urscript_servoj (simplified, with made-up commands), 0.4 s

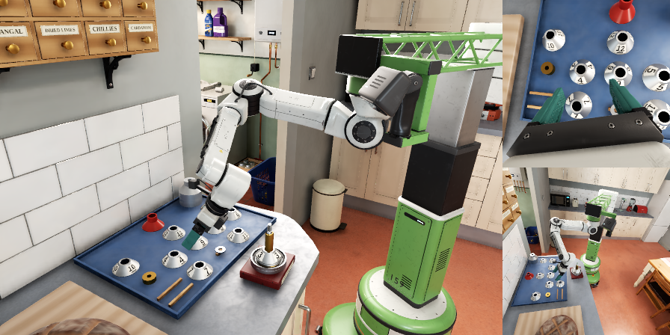R joints 54 101 -111 107 -119 74 108, 831 -129 104, 38 -39 -84, -72 -70 0, 83. Torso joints 503. Base. Camera 1120 692 689, -46 -79 -40, -87 50 1
servoj([0.9422, 1.7607, -1.9334, 1.8755, -2.0845, 1.2991, 1.8847])
rq_move(31)
set_torso([0.503])
set_base([0.000, 0.000, 0.0000])

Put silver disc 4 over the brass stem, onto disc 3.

servoj([0.9217, 1.6776, -1.9702, 1.6289, -2.1065, 1.1724, 1.7027])
set_base([0.000, 0.000, -0.0002])
